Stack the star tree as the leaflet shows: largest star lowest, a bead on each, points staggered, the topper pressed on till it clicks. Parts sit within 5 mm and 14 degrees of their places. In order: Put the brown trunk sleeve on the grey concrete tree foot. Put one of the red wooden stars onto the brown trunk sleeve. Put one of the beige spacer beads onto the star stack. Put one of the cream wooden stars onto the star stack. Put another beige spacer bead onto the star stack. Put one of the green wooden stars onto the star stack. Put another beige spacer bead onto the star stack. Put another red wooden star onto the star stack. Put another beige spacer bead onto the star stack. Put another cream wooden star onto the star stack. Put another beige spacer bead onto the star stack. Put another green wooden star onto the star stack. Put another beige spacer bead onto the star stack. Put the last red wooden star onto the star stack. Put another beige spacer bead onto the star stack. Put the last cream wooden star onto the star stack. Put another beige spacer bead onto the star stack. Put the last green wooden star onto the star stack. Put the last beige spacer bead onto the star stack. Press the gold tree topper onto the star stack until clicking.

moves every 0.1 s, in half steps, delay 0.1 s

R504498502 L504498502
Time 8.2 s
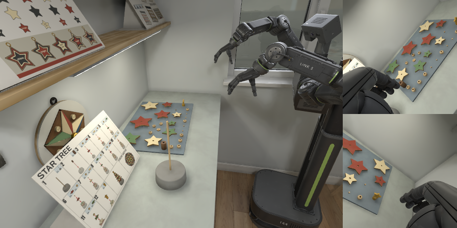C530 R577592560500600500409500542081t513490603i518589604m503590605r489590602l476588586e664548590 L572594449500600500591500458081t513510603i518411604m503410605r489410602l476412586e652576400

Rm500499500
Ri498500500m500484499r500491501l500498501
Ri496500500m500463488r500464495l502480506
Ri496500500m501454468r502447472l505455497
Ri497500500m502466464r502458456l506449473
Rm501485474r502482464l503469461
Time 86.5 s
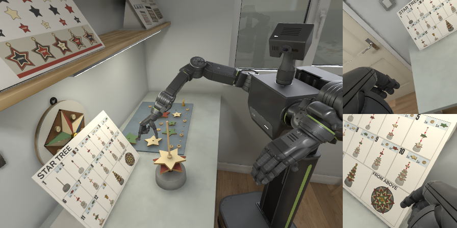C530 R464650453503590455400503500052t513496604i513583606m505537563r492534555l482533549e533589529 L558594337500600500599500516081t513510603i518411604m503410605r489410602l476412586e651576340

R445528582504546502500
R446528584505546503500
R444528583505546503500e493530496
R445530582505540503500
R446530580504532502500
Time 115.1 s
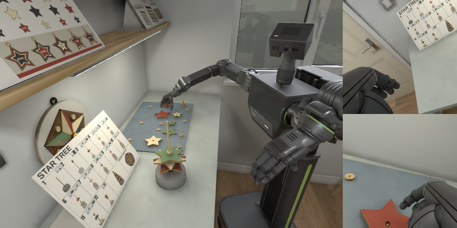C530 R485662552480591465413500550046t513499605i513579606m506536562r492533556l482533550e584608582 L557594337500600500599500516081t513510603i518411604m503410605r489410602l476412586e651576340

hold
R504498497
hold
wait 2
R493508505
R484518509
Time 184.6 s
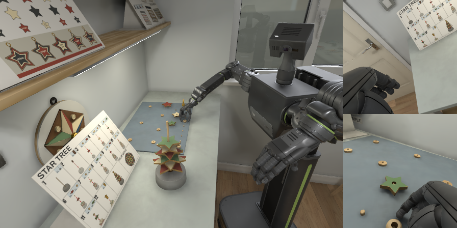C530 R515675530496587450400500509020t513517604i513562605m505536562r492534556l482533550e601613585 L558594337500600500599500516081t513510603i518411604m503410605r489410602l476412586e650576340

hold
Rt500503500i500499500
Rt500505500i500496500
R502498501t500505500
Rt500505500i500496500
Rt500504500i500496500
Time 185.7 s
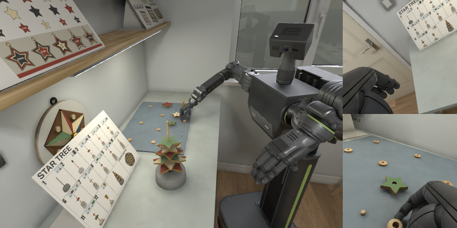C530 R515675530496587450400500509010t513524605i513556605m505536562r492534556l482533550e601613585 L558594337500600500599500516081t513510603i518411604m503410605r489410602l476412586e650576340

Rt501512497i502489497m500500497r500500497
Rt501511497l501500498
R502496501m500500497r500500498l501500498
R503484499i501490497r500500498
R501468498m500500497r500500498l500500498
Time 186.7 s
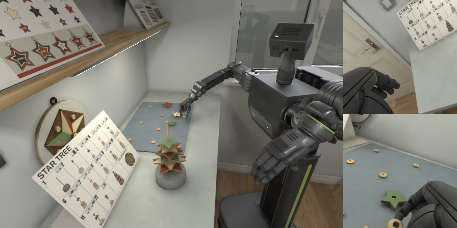C530 R514661527496587450400500508007t513526604i513554605m505537555r492533549l482533544e602612585 L558594337500600500599500516081t513510603i518411604m503410605r489410602l476412586e650576340

R481416404500486500500m500501498r500501499l500501499
R480420389498482499500
R478420384498478499500
R479420382499478502500
R479420382499478502500r499501499l500501499e392446460
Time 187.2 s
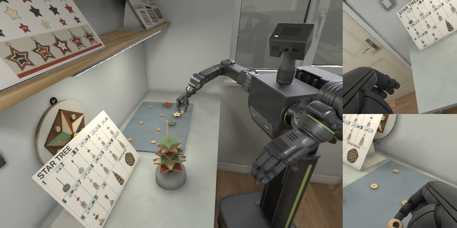C530 R510645508502587450400501498008t513526604i513554605m505537553r492534548l482534543e587608583 L558594337500600500599500516081t513510603i518411604m503410605r489410602l476412586e650576340

R479422382499478502500e392444451
R478420384500478500500e395438442
R478422384500480500500e402442436
R478420384499480502500e409442429
R479420382497480501500e415442421
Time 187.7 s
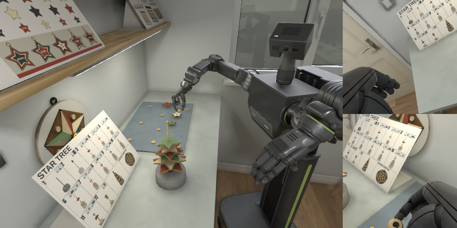C530 R505629483510587452402501482008t513526604i513554605m505537553r491535547l482535542e564596573 L557594337500600500599500516081t513510603i518411604m503410605r489410602l476412586e651576340

R479420382497478501500e423444416
R479420382497478501500e429446408
R478422384499478502500
R478420384499480502500
R478420384499480502500
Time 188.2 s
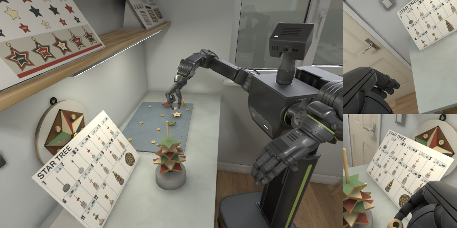C530 R500610455518587454406501465008t513526604i513554605m505537553r491535547l482535542e545582550 L557594337500600500599500516081t513510603i518411604m503410605r489410602l476412586e651576340

R478422384497480501500
R478424384497482501500
R479432387497486501500
R480444394499490502500
R484464407e487482398
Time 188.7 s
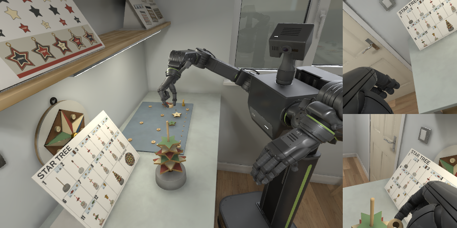C530 R495595430525587457412501453008t513526604i513554605m505537553r491535547l482535542e537576524 L557594337500600500599500516081t513510603i518411604m503410605r489410602l476412586e651576340

R485486422498498504500e491490416
R489510444e492502443
R492532464e489512465
R495542484e490518485
R498542495e492518498
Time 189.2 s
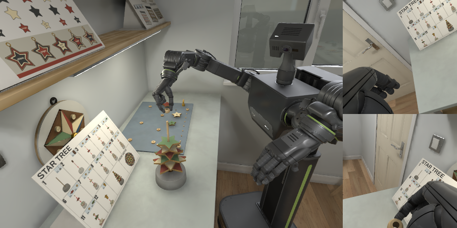C530 R493594416525587457413500451008t513526604i513554605m505537553r491535547l482535542e535575513 L558594337500600500599500516081t513510603i518411604m503410605r489410602l476412586e651576340

R500528500e495512502
R501514503e497506501
hold
hold
hold
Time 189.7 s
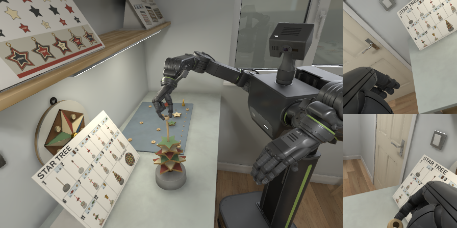C530 R492600415524587456413500451008t513526604i513554605m505537553r491535547l482535542e534577513 L558594337500600500599500516081t513510603i518411604m503410605r489410602l476412586e651576340

Rt500511496r500501500
hold
R503498504
R503498506
hold
hold
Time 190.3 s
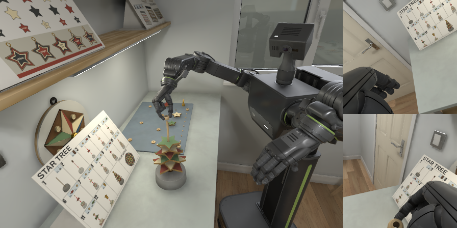C530 R492599415524587456413500451007t512526604i513554605m505537553r491536547l482535542e534577513 L558594337500600500599500516081t513510603i518411604m503410605r489410602l476412586e651576340

hold
hold
R504506500
R504510500
R504514500
R504512502
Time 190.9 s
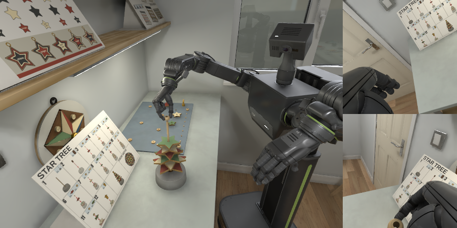C530 R493600415524587456413500451007t512526604i513554605m505537553r491536547l482535542e534577513 L558594337500600500599500516081t513510603i518411604m503410605r489410602l476412586e651576340

R504512502
R503514504
R503524504
R503534504
R503554504
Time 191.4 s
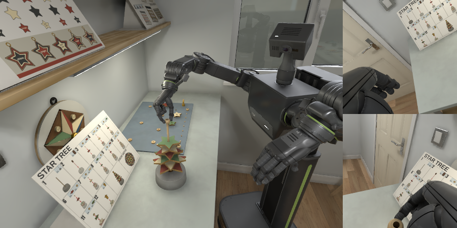C530 R493604415524587456413500451007t512526604i513554605m505537553r491536547l482535542e534579514 L558594337500600500599500516081t513510603i518411604m503410605r489410602l476412586e651576340

R504572502
R502582501
R503582504
R503566504
R504550502t501510497e494520499
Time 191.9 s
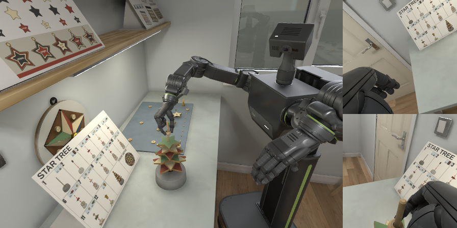C530 R493620415524587456413500451007t512526604i513554605m505537553r491536547l482535542e531586516 L557594337500600500599500516081t513510603i518411604m503410605r489410602l476412586e651576340

R504528502e497506496
hold
hold
hold
hold
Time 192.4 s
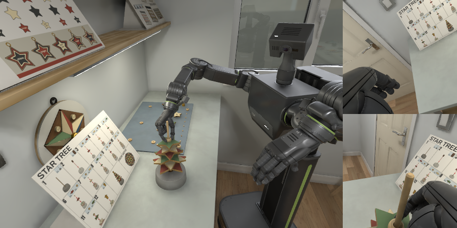C530 R493625415524587456413500451007t512526604i513554605m505537553r491536547l482535542e531587516 L558594337500600500599500516081t513510603i518411604m503410605r489410602l476412586e651576340

Rt500505499i501495499
R501498503500498500500t500501500i500499500
Rt500499500i500501500
R501496503t500499500i500502500
R503484504t500498500i500502500
R502470508t500497500i500503500
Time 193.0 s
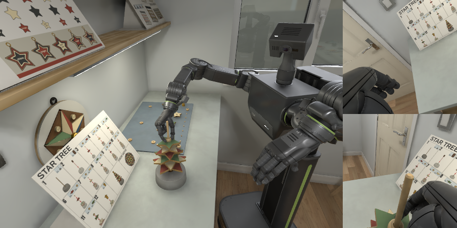C530 R493625415525587457413500450011t512524604i513557605m505537553r491536547l482535542e531587516 L558594337500600500599500516081t513510603i518411604m503410605r489410602l476412586e651576340

R502466522t500490500i500508500m500499503r500500501l500499503
R503470538500502500500t501486500i500513500m500500505r500498505l500499502
R502482560t501488500i500510500m500500505r500499504l501498505
R501492582m500500505l500499502
R502504603501504498500i500502500m500500504r500500502l501498503
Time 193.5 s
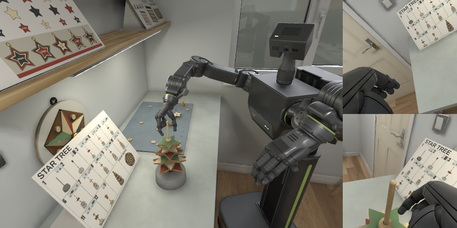C530 R493620421524587456413500451031t513510604i513569605m505537558r492534551l482533546e532585521 L558594337500600500599500516081t513510603i518411604m503410605r489410602l476412586e651576340

R502514619501506498500t500498500m500500503
R504522629503512499500r500500502l501499502e537506604
R503528633505518498500r500500502l500500501e545508603
R503532635507522499500m500500501e550506597
R503534635509526500500r500500501l500501501e554516595
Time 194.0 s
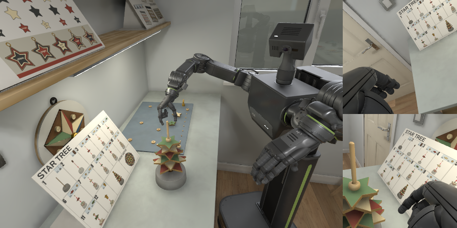C530 R493624450520587456408501460034t513508604i513571605m505537562r492534554l482532549e541587546 L558594337500600500599500516081t513510603i518411604m503410605r489410602l476412586e651576340

R503536635510528498500r500500501e557520589
R504536636510528498500e561522585
R505536634508528498500e565520578
R505536634510528498500
R503536633509528500500
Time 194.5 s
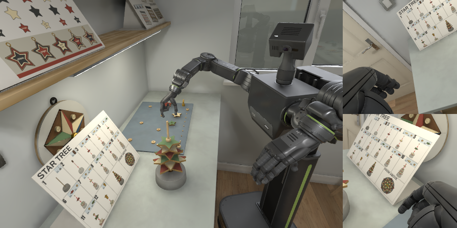C530 R493631475512590457403503478034t513508604i513571605m505537563r492534555l482533550e551591561 L558594337500600500599500516081t513510603i518411604m503410605r489410602l476412586e651576340

R503536635509528500500
R503536635510528498500
R503536635510530498500
R503536633510530498500
R503536633509530500500
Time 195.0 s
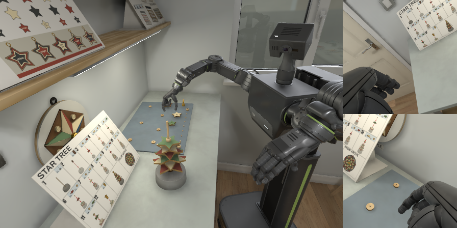C530 R493640506503592462400504501034t513508604i513571605m505537563r492534555l482533550e569599576 L558594337500600500599500516081t513510603i518411604m503410605r489410602l476412586e651576340

R503536633509528500500
R503536633509528500500
R503536633509528500500
R503534633509530500500
R502534632510530498500
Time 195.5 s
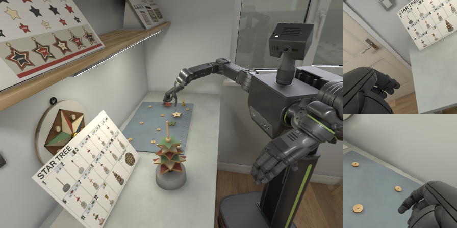C530 R493647535495594467402503522034t513508604i513571605m505537563r492534555l482533550e583606582 L558594337500600500599500516081t513510603i518411604m503410605r489410602l476412586e651576340

R502534632510530498500
R503536631509528500500
R504536632509528500500
R504536632507524499500
R504534629507520499500
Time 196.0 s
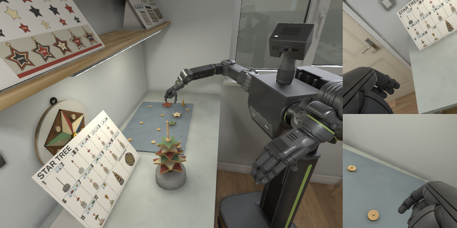C530 R493654560490596473408502540034t513508604i513571605m505537563r492534555l482533550e591609584 L557594337500600500599500516081t513510603i518411604m503410605r489410602l476412586e650576340

R503532622504516500500e513510500
R502528607e509510500 Le503494504
R502522590504506502500
R501516571
R501510544
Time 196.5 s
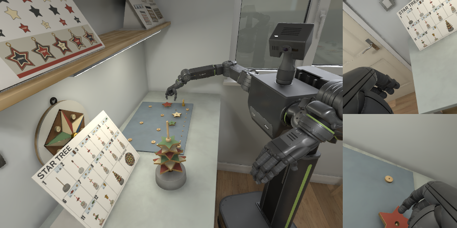C530 R493661584488596476412501548034t513508604i513571605m505537563r492534555l482533550e594610584 L557594337500600500599500516081t513510603i518411604m503410605r489410602l476412586e651576341

R502504522
hold
R502498501
hold
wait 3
R501498494
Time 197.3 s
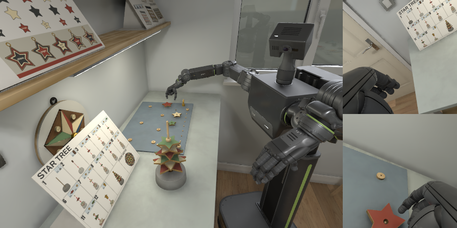C530 R493662588488597477412500548034t513508604i513571605m505537563r492534555l482533550e593610584 L557594337500600500599500516081t513510603i518411604m503410605r489410602l476412586e651576341

hold
hold
hold
hold
R494508506
R485518510
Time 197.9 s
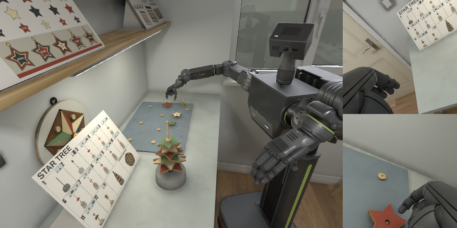C530 R492662587488597477412500548034t513508604i513571605m505537563r492534555l482533550e593610584 L558594337500600500599500516081t513510603i518411604m503410605r489410602l476412586e651576341

R476528515
R473536517
R475540516
R484542512
R494538508
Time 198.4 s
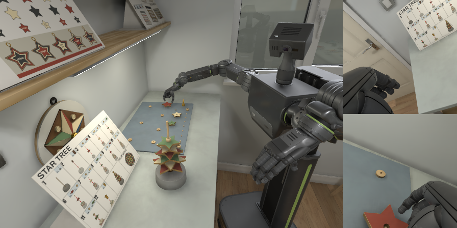C530 R487669590488597477412501548034t513508604i513571605m505537563r492534555l482533550e587609583 L557594337500600500599500516081t513510603i518411604m503410605r489410602l476412586e651576341

R498532504
R502520501
hold
hold
hold
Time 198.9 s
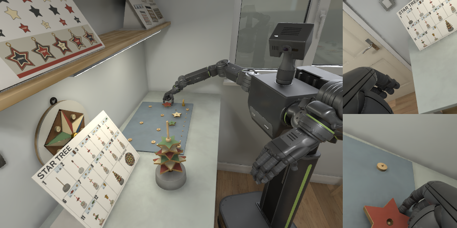C530 R487674591488597477412500548034t513508604i513571605m505537563r492534555l482533550e583609582 L557594337500600500599500516081t513510603i518411604m503410605r489410602l476412586e651576341

hold
Rt500506500i500495500
R500496500
Ri500495500
Rt500504500i500495500
Rt500502500i500497500
Rt500508499i501492499m500500498r500500499l500500499
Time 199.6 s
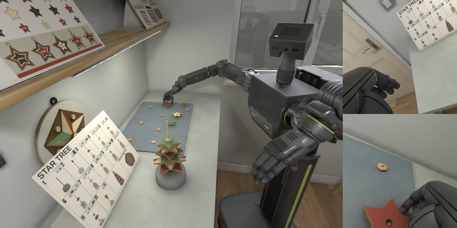C530 R486674591488597477412500548027t513512604i513565605m505537563r492534555l482533550e583609582 L557594337500600500599500516081t513510603i518411604m503410605r489410602l476412586e651576341

Rt501514498i502487498m500500497r500500497l500500498
Rt501515498i502486498l501500498
Rt501516497i501485497m500500497r500500498l501500498
Rr500500498l501500498
R503492499m500500497r500500498l500500498
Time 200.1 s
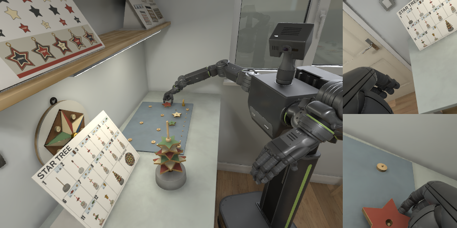C530 R486674591488597477412500548024t513514604i513564605m505537559r492534552l483533547e583609582 L557594337500600500599500516081t513510603i518411604m503410605r489410602l476412586e651576341

R503478499r500500498l500500498
R504458497
R502438492m500500498r500500498l500501498
R501426480
R503420465500498500500
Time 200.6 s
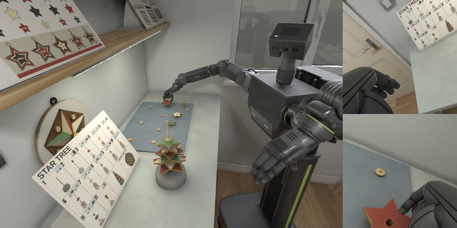C530 R486669591488597477412500548024t513514604i512564605m505537556r492534550l482533545e585609583 L557594337500600500599500516081t513510603i518411604m503410605r489410602l476412586e651576341

R503424440498494499500i502484497m500500498r500501499l500501499
R504430416498488499500
R506438396498482499500
R505442385498478499500m500501499r500501499
R504442378497474501500
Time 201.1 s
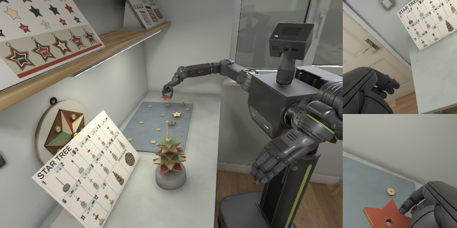C530 R487653577489597477410500543024t513514604i513564605m505537553r492535548l482535543e588608583 L557594337500600500599500516081t513510603i518411604m503410605r489410602l476412586e651576341

R504442373497470501500
R504444373497470501500
R504444373498468499500
R504444373498468499500e460474485
R505444371498468499500e456466481
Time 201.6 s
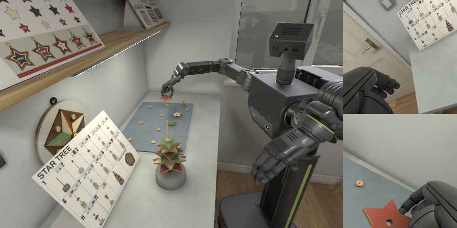C530 R487640548495596474402500522025t513514604i513564605m505538553r492536547l482535543e582605582 L557594337500600500599500516081t513510603i518411604m503410605r489410602l476412586e651575341

R504444373497468501500
R506444374498470499500
R503442375496470498500
R504442373496468498500
R503444375496468500500
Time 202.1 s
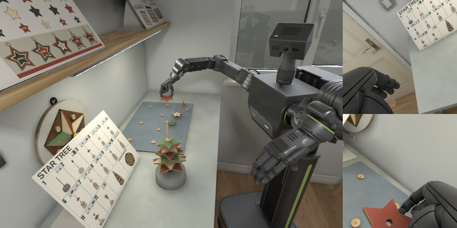C530 R488628521501596473400501500025t513514604i513564605m505538553r492536547l482535543e571596576 L558594337500600500599500516081t513510603i518411604m503410605r489410602l476412586e651575341

R505444376497470501500
R505444376497470501500e439452449
R506444374497470501500e440450443
R504444373497468501500
R503444375497470501500
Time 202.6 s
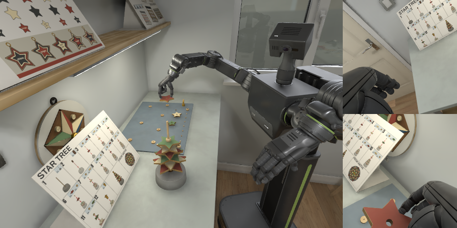C530 R489617494508596472403501477025t513514604i513564605m505538553r492536547l482535543e558587565 L558594337500600500599500516081t513510603i518411604m503410605r489410602l476412586e651576341

R503444375497470501500
R505444376497470501500
R505442376497470501500e448464415
R505444376497470501500e452462408
R505444376497470501500
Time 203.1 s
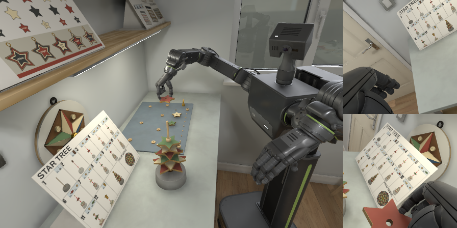C530 R489606470513596474409501458025t513514604i513564605m505538553r492536547l482535543e548580552 L557594337500600500599500516081t513510603i518411604m503410605r489410602l476412586e651576341

R506446374497470501500
R506450374497472501500
R505456371497476501500
R506464374497480501500
R506476378497486501500
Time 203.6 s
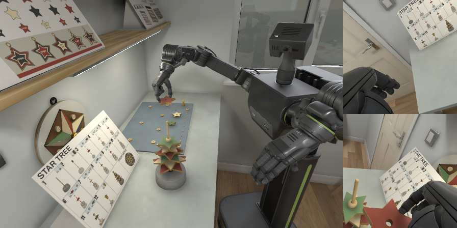C530 R490594440519595477421501438025t513514604i513564605m505538553r492536547l482535543e537573524 L557594337500600500599500516081t513510603i518411604m503410605r489410602l476412586e651575341

R506488392497492501500e492490396
R504498407
R503510431
R504528454
R503540474
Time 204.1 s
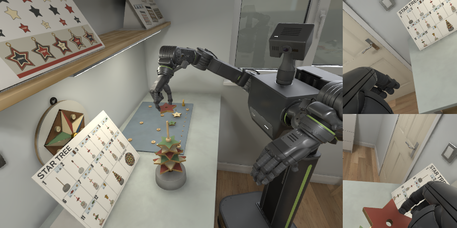C530 R491592420521595477425501434025t513514604i513564605m505538553r492536547l482535543e536572508 L558594337500600500599500516081t513510603i518411604m503410605r489410602l476412586e651576341

R501542489
R501534498
hold
hold
hold
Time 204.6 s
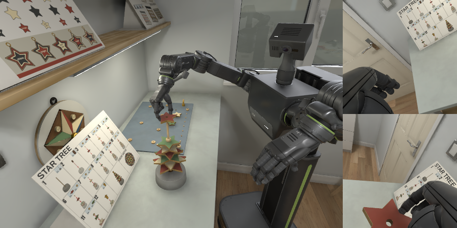C530 R491600416520595477425500434025t513514604i513564605m505538553r492536547l482535543e535575507 L557594337500600500599500516081t513510603i518411604m503410605r489410602l476412586e651576341

hold
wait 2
R502500505
R503500506
hold
R502498505
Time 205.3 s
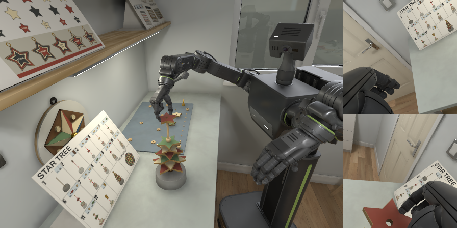C530 R491601416520595477424500434025t513514604i513564605m505538553r492536547l482535543e535575507 L558594337500600500599500516081t513510603i518411604m503410605r489410602l476412586e651576341

hold
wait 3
R504502502
R506508501
R505510503
R504512502
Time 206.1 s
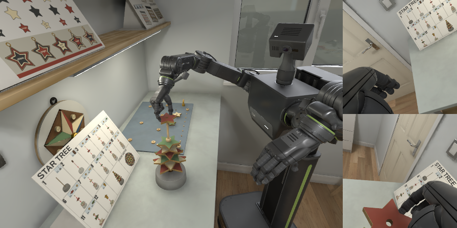C530 R491601416520595477424500434025t513514604i513564605m505538553r492536547l482535543e535576508 L558594337500600500599500516081t513510603i518411604m503410605r489410602l476412586e651576341

R503510504
R503510504
R503508504
hold
hold
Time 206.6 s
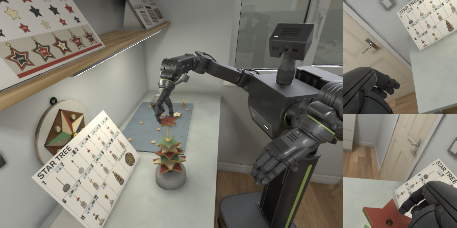C530 R491604417520595477425500434025t513514604i513564605m505538553r492536547l482535543e534576508 L558594337500600500599500516081t513510603i518411604m503410605r489410602l476412586e651576341

hold
R502506501
R502516501
R501538503
R503558504
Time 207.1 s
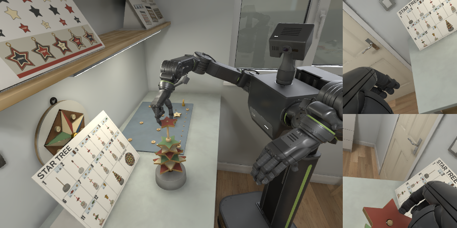C530 R491606416520595477424500434025t513514604i513564605m505538553r492536547l482535543e534577508 L558594337500600500599500516081t513510603i518411604m503410605r489410602l476412586e651576341

R503572504
R503574504
R504564502
R503548504
R504528502e497508501
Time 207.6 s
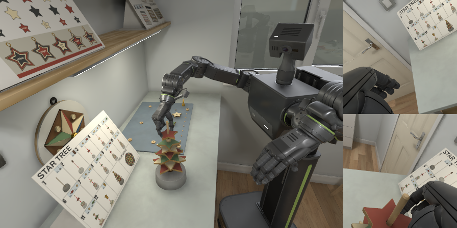C530 R491621416520595477425500434025t513514604i513564605m505538553r492536547l482535543e532584511 L557594337500600500599500516081t513510603i518411604m503410605r489410602l476412586e651576341

Re499500497
hold
hold
hold
R501498503500498500500t500508499i501492499
Rt500501500i500500501
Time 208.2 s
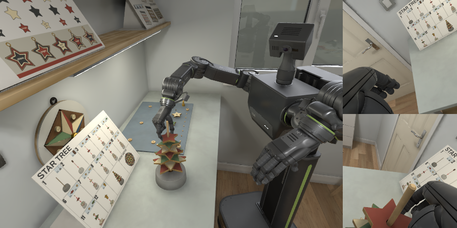C530 R491623416520595477425500434025t513514604i513564605m505538553r492536547l482535543e532583511 L558594337500600500599500516081t513510603i518411604m503410605r489410602l476412586e651576341

Rt500499500i500501500
R503496504t500498500i500501500
R502482505t500498500i500501499
R502468508t500497500i500502500
R498464521t500496500i500504500m500499504r500500501l500500502
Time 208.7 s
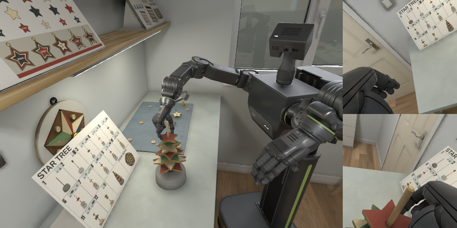C530 R491620417521595477425500434029t513511604i513567605m505538553r492536547l482535543e532583511 L557594337500600500599500516081t513510603i518411604m503410605r489410602l476412586e651575341

R495472538m500498506r500498505l500499503
R493484564500502500500m500499506l501498503
R495496586m500500505r500499502l500499504
R504510607498506499500m500500504r500500502
R514520623498512499500l500500503e527504614
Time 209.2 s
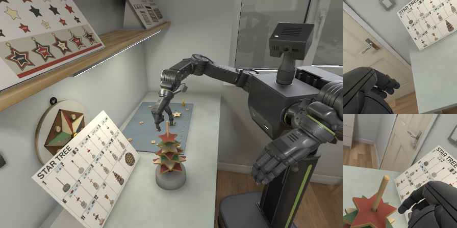C530 R490617430520595476424500435033t512508604i513571605m505536561r492534552l482533548e533583523 L557594337500600500599500516081t513510603i518411604m503410605r489410602l476412586e651576341

R527530632496520500500e540504625
R535536634494528499500r500500502e551508629
R542542634495534497500e561514628
R542544634495536497500r500500502e569520621
R543546632495538497500e576528616
